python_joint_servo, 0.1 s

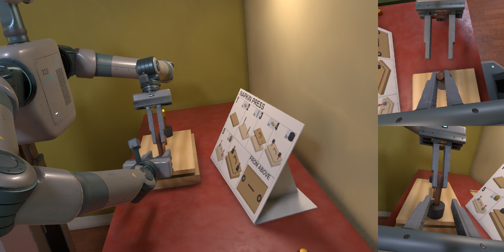R joints 75 65 -116 124 15 22 39, 433 -109 150, 12 97 -21, 99 -12 0, 49. L joints 70 28 -76 131 73 -75 12, 431 -46 172, 3 -50 -87, -100 -5 0, 16. Torso joints 751. Base. Camera 557 -965 565, -2 93 -36, 99 -3 -14
right.servo_j([1.302, 1.140, -2.026, 2.162, 0.262, 0.376, 0.678])
right.gripper.move(0.049)
left.servo_j([1.221, 0.487, -1.326, 2.286, 1.267, -1.315, 0.213])
left.gripper.move(0.016)
torso.move(0.751)
base.move(0.000, 0.000, 0.000)

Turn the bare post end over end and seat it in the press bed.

left.servo_j([1.207, 0.490, -1.335, 2.281, 1.251, -1.308, 0.205])
left.gripper.move(0.000)
